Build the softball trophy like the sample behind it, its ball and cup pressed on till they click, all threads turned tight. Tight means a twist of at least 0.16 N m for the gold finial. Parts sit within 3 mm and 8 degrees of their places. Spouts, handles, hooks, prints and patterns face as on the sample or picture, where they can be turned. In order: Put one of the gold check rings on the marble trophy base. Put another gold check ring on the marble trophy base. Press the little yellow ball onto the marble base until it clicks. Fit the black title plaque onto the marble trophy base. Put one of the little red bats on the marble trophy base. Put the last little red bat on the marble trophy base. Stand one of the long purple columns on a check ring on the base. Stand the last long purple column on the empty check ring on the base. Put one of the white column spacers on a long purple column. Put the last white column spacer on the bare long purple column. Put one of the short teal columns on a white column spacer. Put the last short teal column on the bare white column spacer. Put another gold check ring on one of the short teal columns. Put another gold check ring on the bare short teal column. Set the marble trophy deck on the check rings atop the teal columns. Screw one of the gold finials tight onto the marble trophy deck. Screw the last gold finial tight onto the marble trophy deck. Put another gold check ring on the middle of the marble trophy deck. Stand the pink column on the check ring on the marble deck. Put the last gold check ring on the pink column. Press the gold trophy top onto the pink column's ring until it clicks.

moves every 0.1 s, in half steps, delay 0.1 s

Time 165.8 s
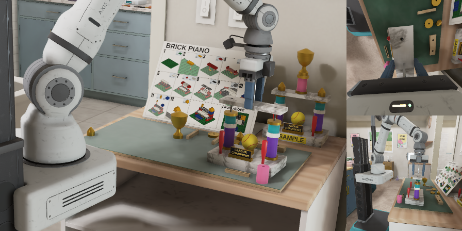C516 R560597620500600500552500585051e488489586

R500528500
R500526500
R500518500
R500508500
R499502499
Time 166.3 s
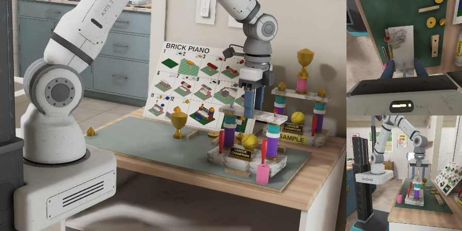C516 R561603620500600500552500585051e490491587

hold
hold
hold
R500502500501500501511
hold
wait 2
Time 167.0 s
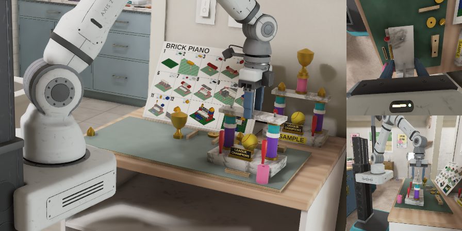C516 R560603620500600500552500585058e490491587

hold
R500498500
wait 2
R500486500
R500468500
R500438500
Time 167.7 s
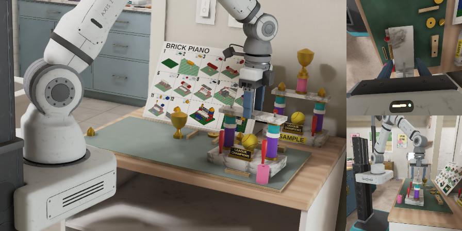C516 R561601620500600500552500585062e490491587

R499418499
R499416499
R497430500
R492454503
R482474508500498500500
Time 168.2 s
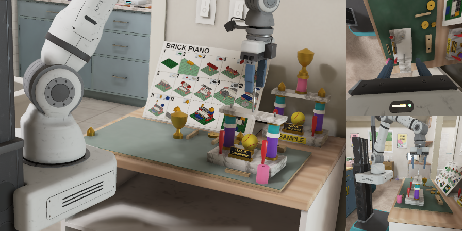C516 R560583620500600500552500585062e483486584

R455496515500494500500
R430512527500486500500
R405526537500472500500
R389534541500456500500
R382542543500442500500
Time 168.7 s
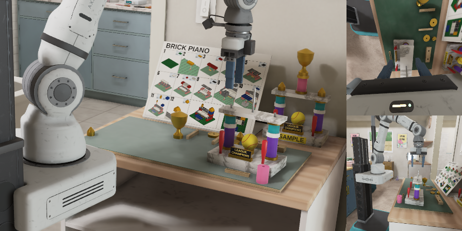C516 R544585626500600500540500592062e475482584

R381544544500432500500
R381544544500428500500
R381546544500426500500
R382546543500426500500
R382548543499426501500
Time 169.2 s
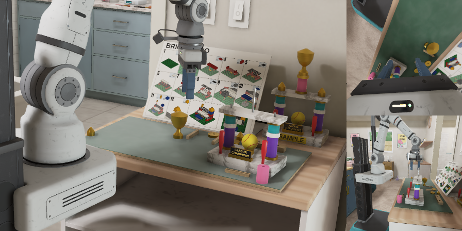C516 R514596638501600500481500598062e463479586

R384548544500426503500
R384548544501426501500
R384548544501426501500
R384548544500426500500
R384550544500426500500
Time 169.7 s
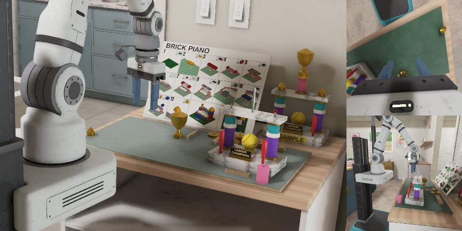C516 R485608649500600500425500566062e456479593

R384550544501430501500
R388548543501440501500
R396544542501452501500
R410538536499468501500
R427532530499482501500
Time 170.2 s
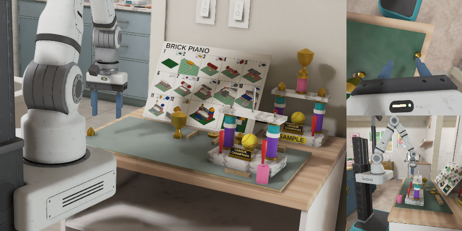C516 R457620659501600500402501520062e448484606

R448522523501492501500
R468514514
R486506506
hold
R499500501
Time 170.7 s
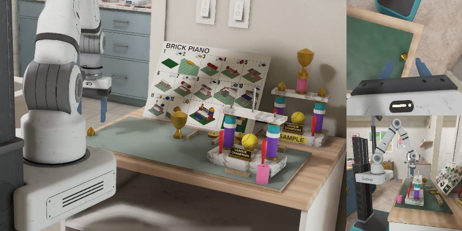C516 R448625663500600500401500514062e443487613

hold
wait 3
R500512500500500500476
R500526500
R500542500
R500546500
